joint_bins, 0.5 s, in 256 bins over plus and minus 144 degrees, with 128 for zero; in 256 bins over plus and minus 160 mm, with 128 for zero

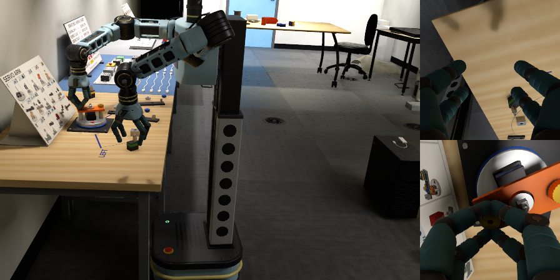R joints 92 12 -107 72 -83 74 67, 523 -26 99, 1 0 -100, -99 15 0, 0, tips 19 -3 130, 19 6 131, -19 5 130, -19 -2 130. L joints 30 120 -55 123 114 -62 163, 280 438 136, -6 -17 -98, 94 -34 0, 54, tips 19 35 131, 19 -35 131, -19 -35 131, -19 35 131. Torso joints 705. Base. Camera 201 1788 674, -13 -92 -37, -99 11 6

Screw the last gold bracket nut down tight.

129 127 126 128 130 127 184 0 128 128 128 128 128 128 128 128 128 128 128 128 128 128 128 128 128 128 128 124 128 128 128 128 128 128 128 128 128 128 128 128 129 128 128 128
